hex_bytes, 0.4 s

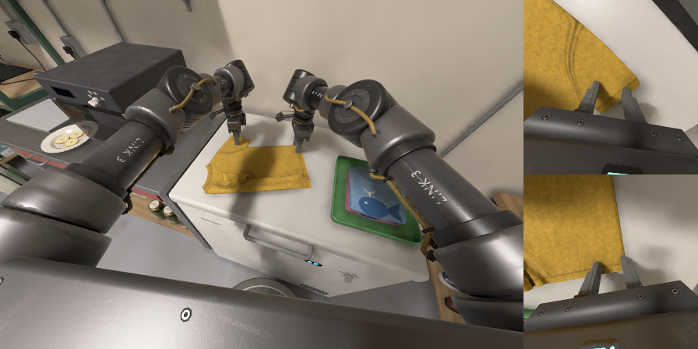R 147 504 543, 0 100 0, -7 0 100, 35. L -107 506 595, 0 100 0, -6 0 100, 40. Base. Camera 524, 0 79 62, 100 0 0

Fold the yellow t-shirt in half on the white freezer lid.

80380184A8098017F8AD98027FE849800800800A29800800800
